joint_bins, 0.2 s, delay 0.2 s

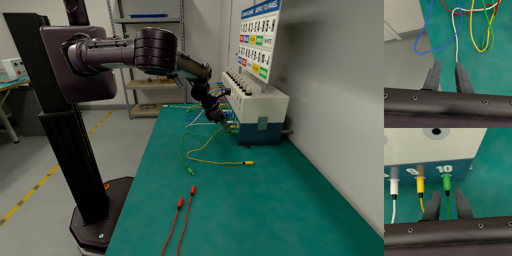R joints 99 54 -116 106 -57 -33 156, 574 -284 72, 54 -19 -82, -32 -95 0, 24. L joints 88 78 -91 116 -52 -1 89, 520 255 139, 45 -35 -82, -62 -79 0, 23. Torso joints 638. Base. Camera 189 -916 449, 29 84 -46, 94 -34 -2

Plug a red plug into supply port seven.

135 176 125 154 145 134 72 56 128 128 128 128 128 128 128 54 128 128 128 128
